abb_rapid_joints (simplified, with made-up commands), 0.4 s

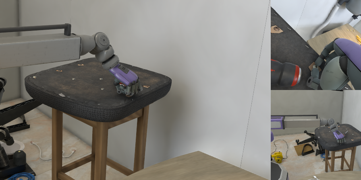R joints -60 87 305 -31 -63 71, 552 728 198, 0 15 -99, 100 1 0, 0, tips 19 36 103, 19 59 103, 7 34 81, -8 30 74, -17 31 65. Torso joints 431. Camera 964 -712 783, -24 90 -35, 96 28 7
MoveAbsJ [-60.1,87.4,304.7,-30.7,-63.3,70.6], v10, fine, tool0;
g_MoveTo 0.0;
Set_thumb [18.6,36.0,102.9];
Set_index [19.1,59.1,103.5];
Set_middle [6.6,34.3,80.6];
Set_ring [-8.3,29.6,73.9];
Set_little [-17.2,30.9,65.3];
Set_torso [430.8];

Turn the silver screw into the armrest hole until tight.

MoveAbsJ [-54.9,88.1,291.9,-4.1,-51.0,5.8], v300, fine, tool0;
g_MoveTo 1.2;
Set_thumb [17.6,32.6,103.9];
Set_index [18.1,62.4,103.3];
Set_middle [6.6,35.3,83.6];
Set_ring [-8.2,30.7,76.5];
Set_little [-17.2,31.4,66.8];
